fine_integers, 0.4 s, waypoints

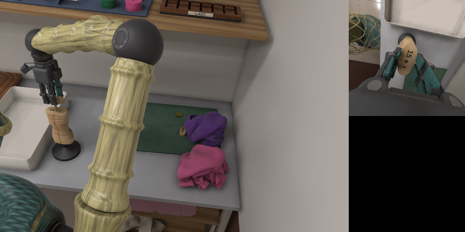R 615 122 314, 0 0 -100, 100 -3 0, 37. Base. Camera -204 -415 1058, 74 6 -67, 15 -99 8
61545,12191,31433,-22530,-21869,8,3683,0,0,0

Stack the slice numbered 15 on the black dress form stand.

61608,12150,30813,-22512,-21853,-71,2824,53,14,-1
